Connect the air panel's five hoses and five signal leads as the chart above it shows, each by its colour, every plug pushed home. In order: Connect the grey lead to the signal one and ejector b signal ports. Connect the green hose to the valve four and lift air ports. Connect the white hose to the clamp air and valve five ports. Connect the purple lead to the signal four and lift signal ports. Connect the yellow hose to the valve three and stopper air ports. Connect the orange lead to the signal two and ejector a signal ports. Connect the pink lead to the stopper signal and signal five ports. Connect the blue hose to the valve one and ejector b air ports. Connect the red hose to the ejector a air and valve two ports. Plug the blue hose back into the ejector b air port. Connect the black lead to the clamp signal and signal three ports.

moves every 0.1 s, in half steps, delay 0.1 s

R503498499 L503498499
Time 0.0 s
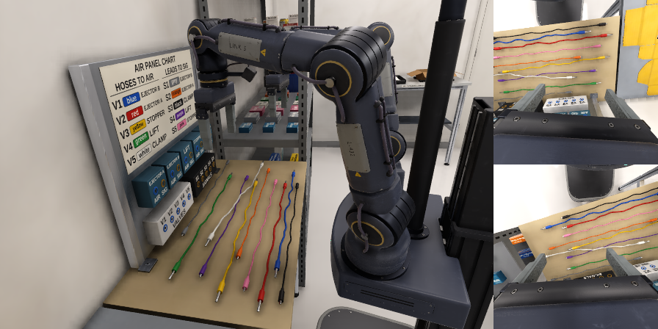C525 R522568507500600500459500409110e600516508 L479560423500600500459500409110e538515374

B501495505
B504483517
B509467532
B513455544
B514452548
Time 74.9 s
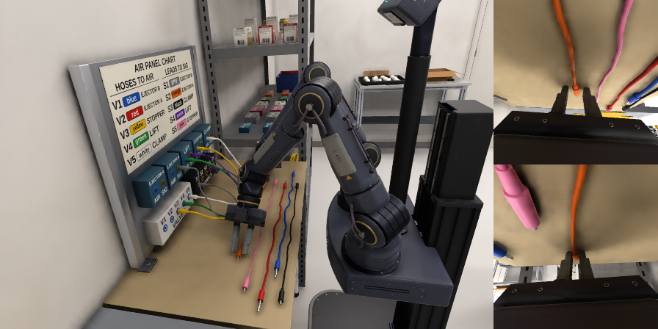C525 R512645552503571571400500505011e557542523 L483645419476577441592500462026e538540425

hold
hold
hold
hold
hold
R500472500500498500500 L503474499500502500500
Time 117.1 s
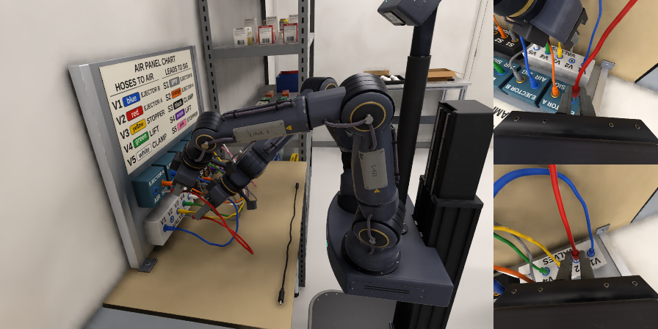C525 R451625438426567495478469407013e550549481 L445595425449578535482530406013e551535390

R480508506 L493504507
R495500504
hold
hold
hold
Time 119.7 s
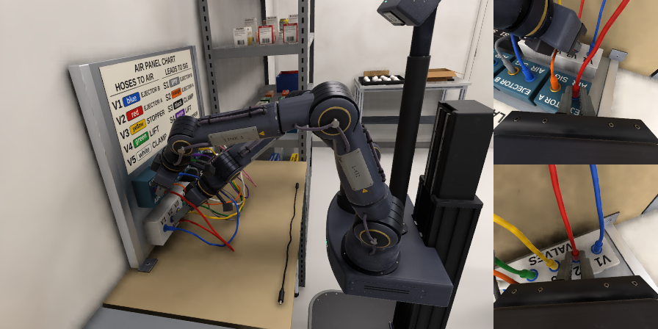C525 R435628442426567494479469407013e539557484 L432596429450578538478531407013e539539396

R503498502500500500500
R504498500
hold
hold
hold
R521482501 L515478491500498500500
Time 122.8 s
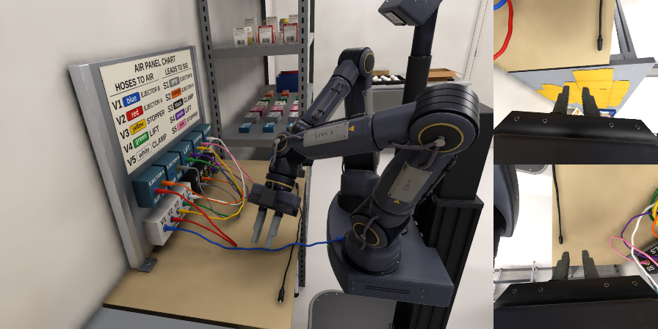C525 R531620494493581558400494496023e585531503 L500613386465577446587505450023e576539371

R528522563500530493500 L545550493488474500500
R520524543500526496500 L531544492491476499500
R513522527499520497500 L519536493495480497500
R506520516497514498500 L509526496497486498500
R504512505498508499500 L506516499
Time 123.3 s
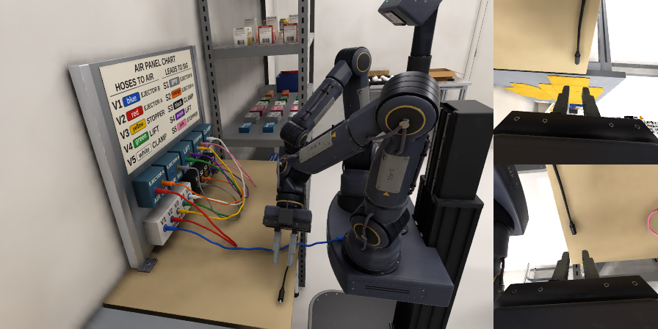C525 R537627510513582556403500523023e583531508 L511627383481571432596500473023e564534383

hold
R503498499
R502498501500500500500
R502500501 L500500500
R502510504500492500500 L498510496500498500500
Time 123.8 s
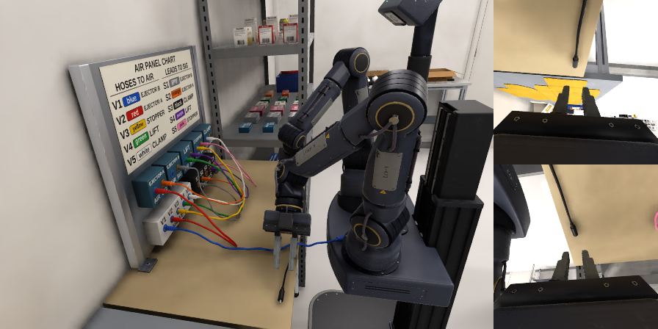C525 R538628510515582555403500525023e583531508 L511628383482570431597500474023e564534384

R505524508500484500500 L495522492
R506540509500482500500 L494536491500498500500
R505550508500482500500 L494548491
R503552507500486500500 L497550493501498498500e457500546
R504550505499492502500 L499548497e457502546
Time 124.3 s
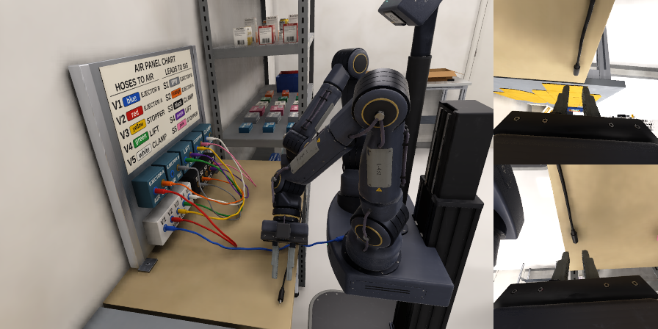C525 R538636512508582557401501514023e581532506 L509636381483570431597500476023e557534390

R503540502 L500538500e463504536
R503530499 L503528499e469504526
R503516499 L503516499
hold
hold
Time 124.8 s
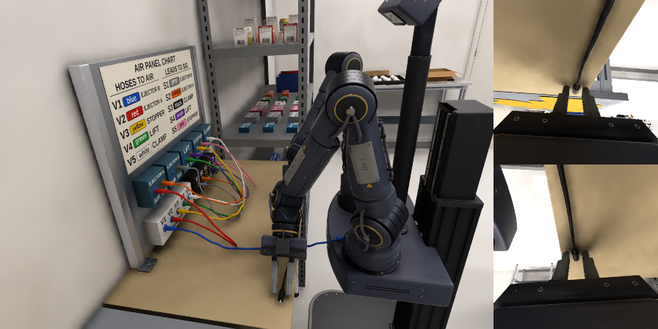C525 R538645512506582557400500510023e575533500 L509645381484571431597499477023e548535399

R503498499500500500477 L502498501500500500477
L502498501
R500500500
hold
hold
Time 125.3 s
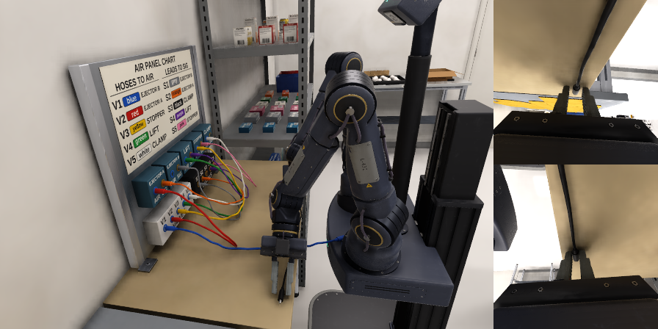C525 R539645512506582557401500510011e575533500 L509645381484571431597499477012e548535399

hold
hold
hold
R502500501500500500512 L502498501499500502512
hold
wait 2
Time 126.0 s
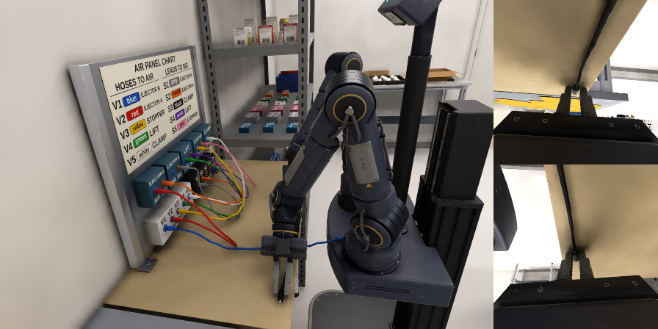C525 R539645512506582557401501510011e574533500 L509645381484570431597499477022e548535399

hold
hold
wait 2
R503490499 L503474499504506500507
R503480499 L502450501508512498500
R503468499 L506434509514518497500
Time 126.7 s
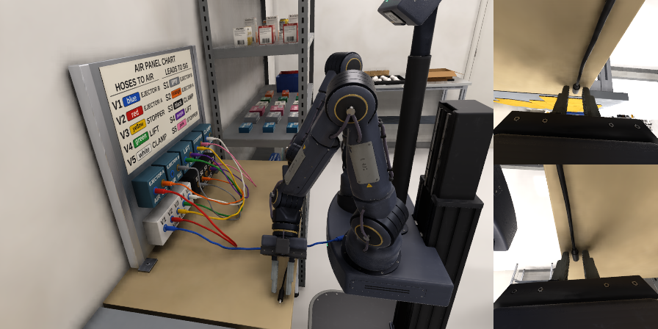C525 R538644512506582557401501510023e576533501 L509642381482572433597500474023e556533392

R502464501 L510432518516524494500
R502462501 L515442529519528493500
R501464503 L518460535520528491500
R499464509 L522468540519530489500
R499466513 L524474541519530489500
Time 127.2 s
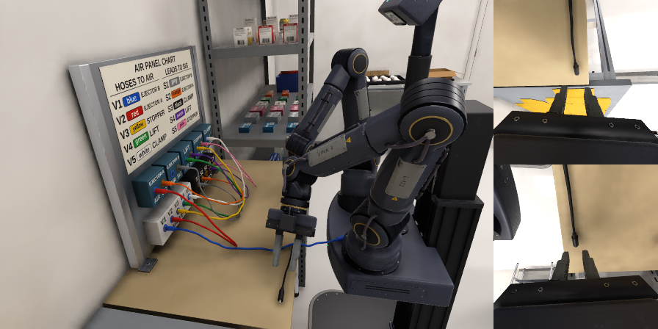C525 R539636512506582557400500510023e582531507 L512628386474582449589500455030e575538372

R499472521 L523478543517530487500
R498476525 L521482542517528487500
R496480528503502499500 L521484542517528485500
R497482531 L522488540517528485500
R496486533 L520494539515528484500
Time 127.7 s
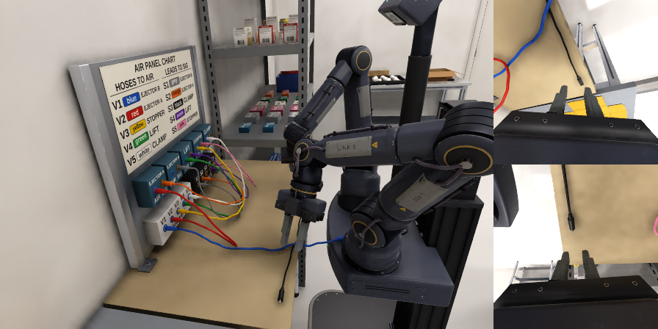C525 R538629518507582557401501511023e586531513 L518623397473592471573500432030e584545360

R497490531502500501500 L520496539515530484500
R496492533 L521500537514530483500e492510486
R496492533503502499500 L521504535512528481500
R496492533 L519508533512528481500
R496494533 L519510533512530481500
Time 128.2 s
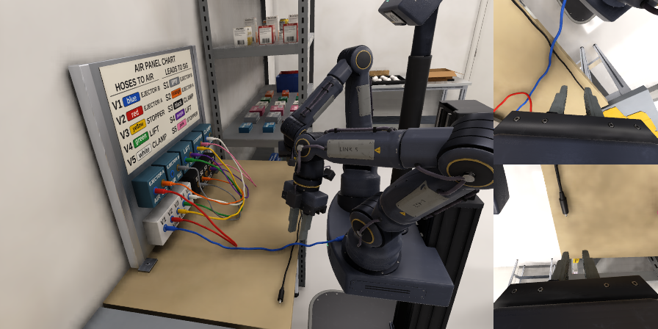C525 R536626527507581559401501512023e589531518 L523622408484598490550500413030e583548357

R496494533502500501500 L520514532510530480500
R496494533 L520516532508530479500
R497494534503502499500 L520518532506530480500
R497494534 L519518529506528480500
R496494533 L519520529506528480500
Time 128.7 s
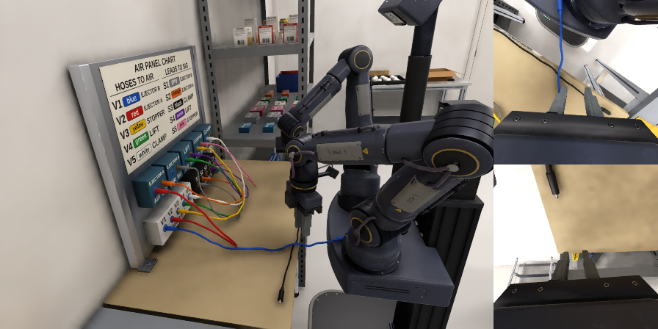C525 R535625535508580560401500512023e590532521 L528626416500600500527500404030e578544361

R497496531502500501500 L521520527503528481500
R497496527 L518516523502526482500
R498496522502502501500 L515514521502520485500
R498496518 L513510517502516489500
R499496513 L511508512501512491500
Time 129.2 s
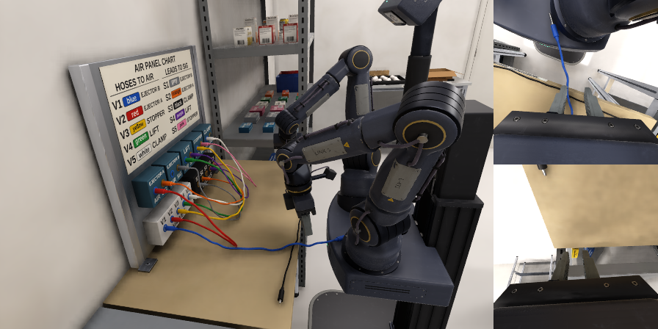C525 R534623543508579560401500513023e591532523 L532631422517599500503500400030e571538373

L506504506
L502500501499502497500
hold
hold
hold
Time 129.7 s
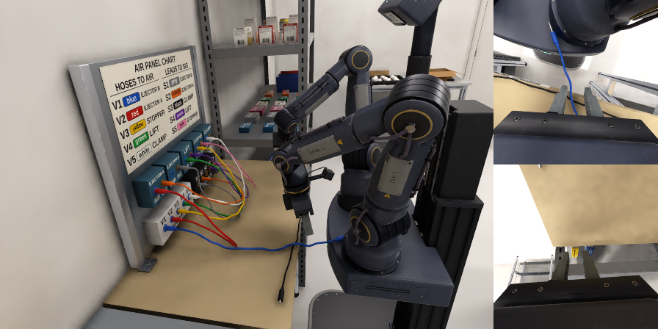C525 R533623544508579561401500514023e591532524 L533632424522598499497500400030e569536377

hold
L503500499
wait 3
L507506504500492500500
L512514508500484500500
L512518510502480501500
L514518511501478503500
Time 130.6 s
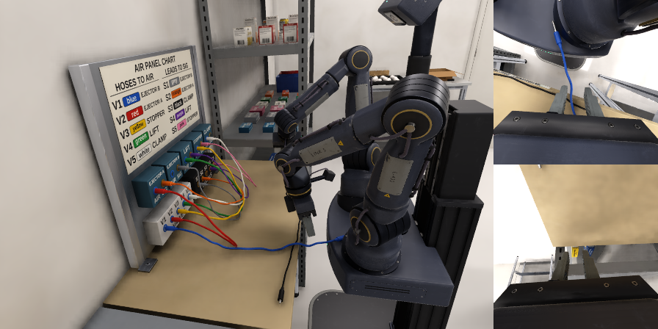C525 R533623544508579561401500514023e591532524 L535634425522598501505500400030e569536377

L514518511499476502500
L514518511500478500500
L512518510500480500500
L512518510500480500500
L513522509500482500500
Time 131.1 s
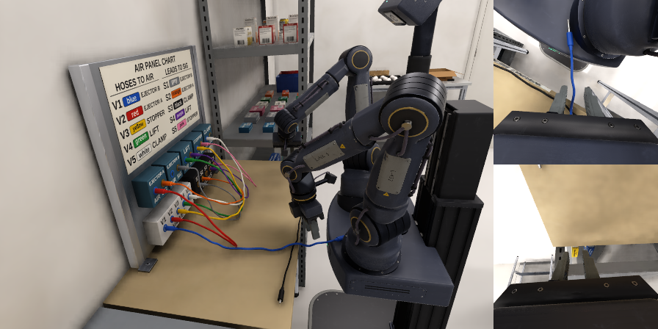C525 R533623544508579561401500514023e591532524 L538640428520598505524500403030e568535379

L512526508502484501500
L510530506502486501500
L508536505500486500500
L507538504
L503538502
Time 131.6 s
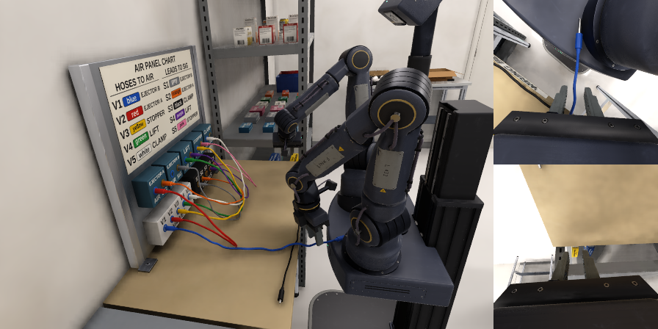C525 R533623544508579561401500514023e591532524 L540648430519598508538500407030e566534385

L502534501e478492550
L500532500
L500518500
hold
hold
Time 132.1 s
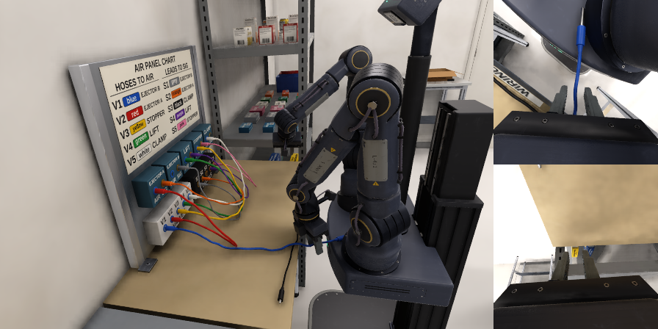C525 R533623545508579561401500514023e591532524 L540655430520598508538500407030e559532397

L503498499500500500470
hold
hold
hold
hold
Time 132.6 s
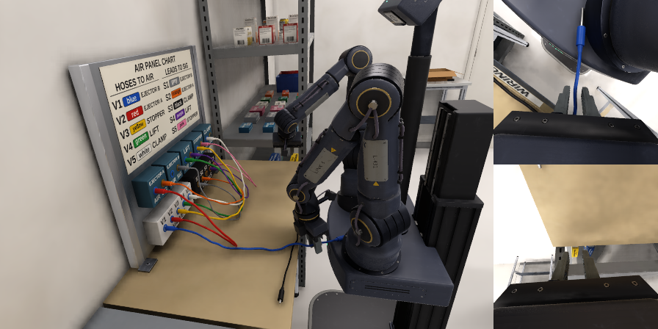C525 R533623544508579561401500514023e591532524 L541655430520598508538500407013e559532396

hold
hold
hold
hold
L500474500502498501500
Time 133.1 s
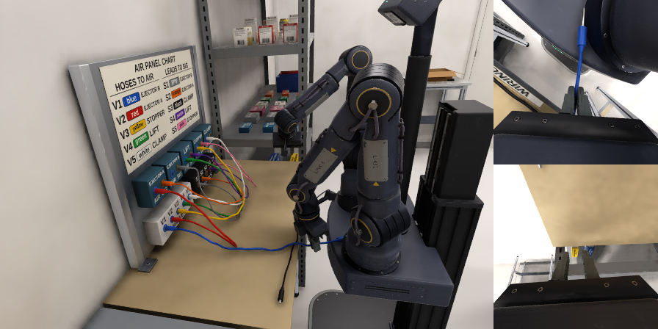C525 R533623544508579561401500514023e591532524 L541655430520598508538500407005e559532396

L497448501502496501500
L494428501500494500500
L491420504498490499500
L482420517498484499500
L473430528500478500500
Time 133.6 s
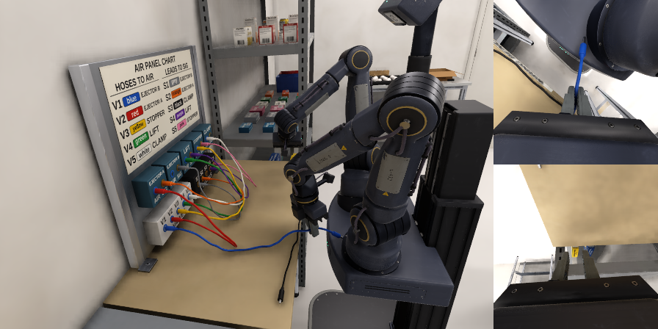C525 R533623544508579561401500514023e591532524 L538639431519598510543501410005e568535380

L466446538500472500500
L464462541500470500500
L465474544500470500500
L464482546500470500500
L464488548499468502500
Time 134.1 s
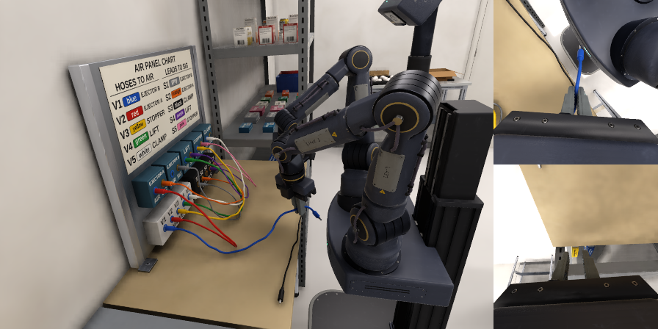C525 R533623544508579561401500514023e591532524 L529628441516598513565500424005e567534382

L466492550499468502500
L468496553499470502500
L470500554498470503500
L472504558498470503500
L473510561498470503500
